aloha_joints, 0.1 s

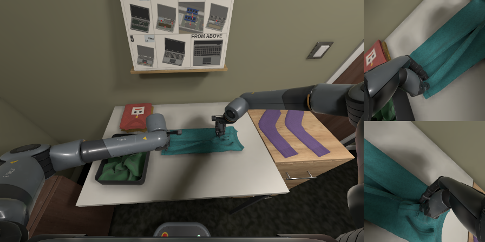R joints 85 58 -114 81 -87 38 -141, 564 -204 36, -34 -1 -94, 94 4 -34, 0, tips 17 38 121, 24 54 125, 6 55 124, -14 59 122. L joints 45 48 -72 111 41 -75 77, 491 80 25, -35 -2 -94, -94 -1 35, 3, tips 16 -38 122, 24 -56 125, 6 -58 124, -14 -61 122. Torso joints 738. Base. Head 0 49. Camera 128 0 641, 66 0 -75, 0 -100 0
[0.782, 0.834, -1.248, 1.946, 0.719, -1.313, 1.336, 0.03, 0.016, -0.038, 0.122, 0.024, -0.056, 0.125, 0.006, -0.058, 0.124, -0.014, -0.061, 0.122, 1.478, 1.021, -1.984, 1.419, -1.517, 0.666, -2.455, 0.00, 0.017, 0.038, 0.121, 0.024, 0.054, 0.125, 0.006, 0.055, 0.124, -0.014, 0.059, 0.122, 0.738, 0.000, 0.000, 0.000, 0.000, 0.849]

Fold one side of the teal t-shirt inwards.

[0.767, 0.842, -1.261, 1.964, 0.638, -1.295, 1.368, 0.36, 0.017, -0.020, 0.124, 0.026, -0.072, 0.125, 0.006, -0.072, 0.124, -0.015, -0.071, 0.121, 1.516, 1.024, -2.031, 1.459, -1.594, 0.600, -2.357, 0.37, 0.017, 0.020, 0.124, 0.026, 0.072, 0.124, 0.006, 0.072, 0.124, -0.014, 0.071, 0.121, 0.739, 0.000, 0.000, 0.000, 0.001, 0.849]
